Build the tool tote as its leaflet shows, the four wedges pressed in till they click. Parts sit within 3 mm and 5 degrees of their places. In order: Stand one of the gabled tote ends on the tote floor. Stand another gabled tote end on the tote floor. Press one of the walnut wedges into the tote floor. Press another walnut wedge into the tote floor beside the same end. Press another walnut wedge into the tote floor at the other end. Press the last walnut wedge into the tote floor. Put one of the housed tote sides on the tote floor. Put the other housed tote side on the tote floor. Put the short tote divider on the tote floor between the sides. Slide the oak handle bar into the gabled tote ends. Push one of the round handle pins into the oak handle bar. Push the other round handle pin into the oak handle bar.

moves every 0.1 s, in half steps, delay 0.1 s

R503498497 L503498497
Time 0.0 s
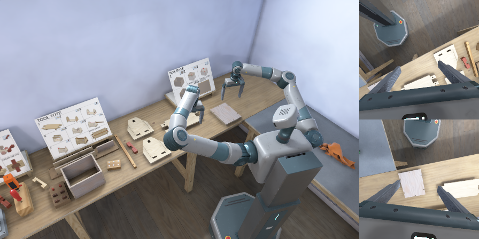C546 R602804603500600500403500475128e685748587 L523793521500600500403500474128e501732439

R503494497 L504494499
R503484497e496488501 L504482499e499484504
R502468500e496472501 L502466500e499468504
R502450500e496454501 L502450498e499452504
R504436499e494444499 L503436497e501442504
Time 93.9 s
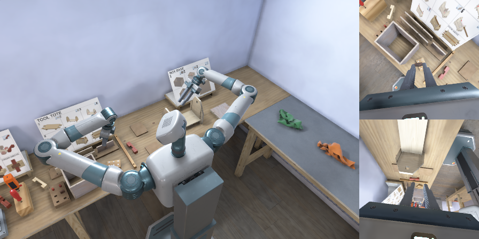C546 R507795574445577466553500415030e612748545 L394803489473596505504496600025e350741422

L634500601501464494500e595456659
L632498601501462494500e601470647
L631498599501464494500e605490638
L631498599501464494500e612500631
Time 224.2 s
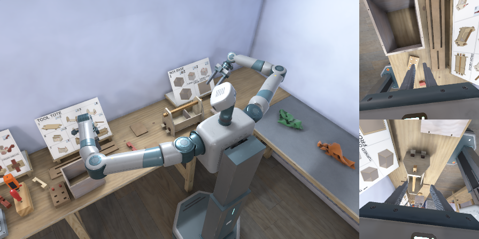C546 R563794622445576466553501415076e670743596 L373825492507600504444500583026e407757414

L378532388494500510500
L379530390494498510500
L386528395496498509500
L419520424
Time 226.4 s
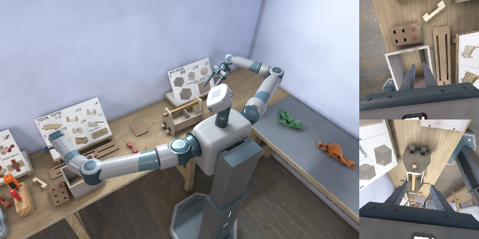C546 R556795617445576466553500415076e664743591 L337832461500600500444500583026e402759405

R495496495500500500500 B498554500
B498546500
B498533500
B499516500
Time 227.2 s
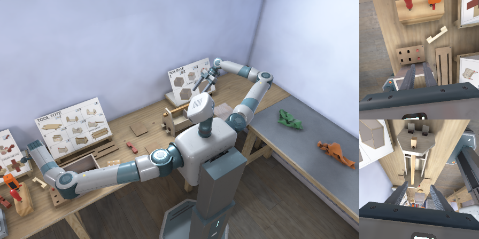C546 R537795603445576466553500415076e643743575 L318832447500600500444500583026e381759389

hold
hold
hold
hold
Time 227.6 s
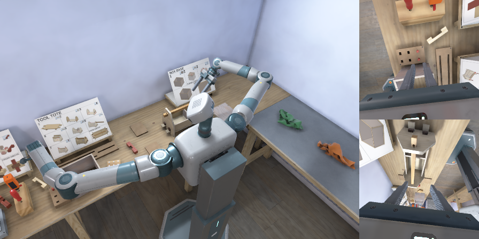C546 R535795602445576466553500415076e643743576 L317833446500600500444500583026e381759390

hold
hold
hold
hold
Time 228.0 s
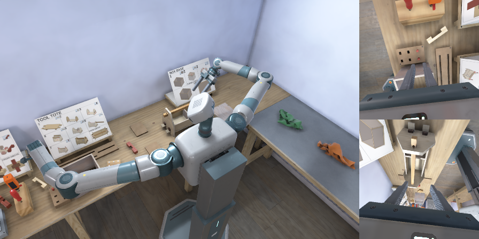C546 R536795602445576466553500415076e643743576 L317833446500600500444500583026e381759390

L501540496
L501582496
L503618493
L501622494
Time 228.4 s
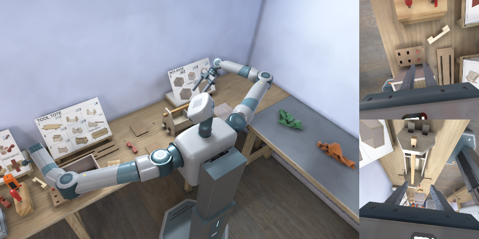C546 R536795602445576466553500415076e643743576 L317840446500600500444500583026e381760390

L501598496
L502568498500500502500
L502534498
L503514497
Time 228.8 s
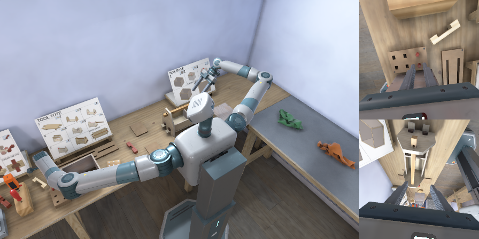C546 R536795602445576466553500415076e643743576 L317856445500600500444500583026e380766393

hold
hold
hold
hold
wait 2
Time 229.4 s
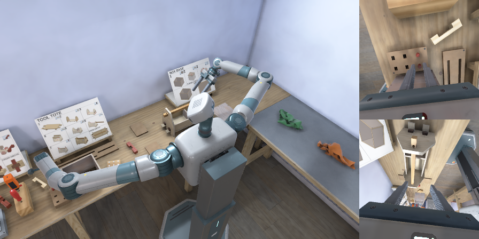C546 R536795602445576466553500415076e643743576 L317857445500600500444500583026e381767393

L502496498
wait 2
L502504500
L502510500
L502518500
L502520500
L502522500
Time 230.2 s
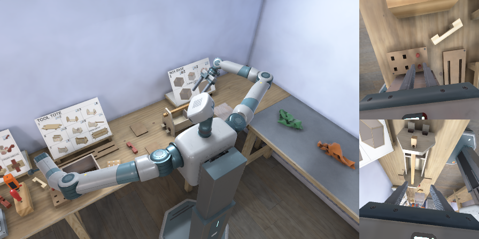C546 R536795602445576466553500415076e643743576 L317859445500600500444500583026e380767393

L502520500
L502516500
L502512500
hold
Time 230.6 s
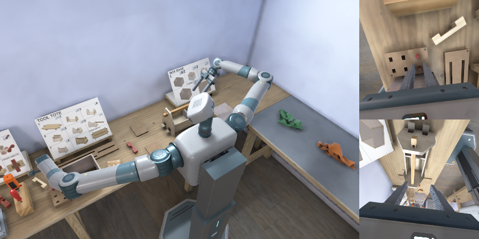C546 R536795602445576466553500415076e643743576 L317863445500600500444500583026e380769394

L502502500500500500474
L502500500
hold
hold
